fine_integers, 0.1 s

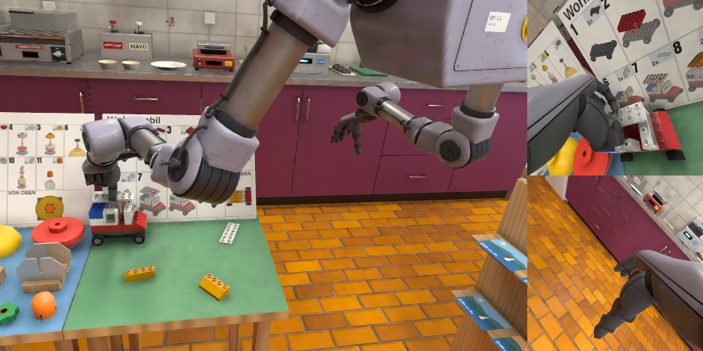R 491 -317 148, 0 0 -100, 100 0 0, 96, tips 15 -12 123, 26 105 124, 5 106 125, -16 106 122, -40 102 103. L 514 444 105, 0 -1 -100, -100 4 0, 8, tips 15 -28 109, 22 -58 110, 5 -45 63, -12 -43 56, -28 -40 50. Base. Camera -393 585 597, 76 -49 -43, -52 -85 7
49074,-31727,14820,22213,22214,-4,9600,1500,-1204,12307,2592,10542,12444,500,10633,12532,-1610,10618,12174,-3972,10202,10319,51437,44350,10499,21676,-22640,36,834,1466,-2831,10897,2184,-5794,11012,500,-4537,6280,-1180,-4318,5609,-2777,-4026,5049,0,0,0

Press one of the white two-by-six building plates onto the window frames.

49061,-31703,14812,22213,22214,-3,9600,1499,-1201,12307,2591,10539,12445,500,10631,12533,-1610,10615,12175,-3972,10200,10320,51429,44357,10514,21670,-22647,29,0,1680,-3453,10665,2089,-5237,10682,500,-4437,6380,-1169,-4327,5612,-2777,-4026,5147,-1,1,0
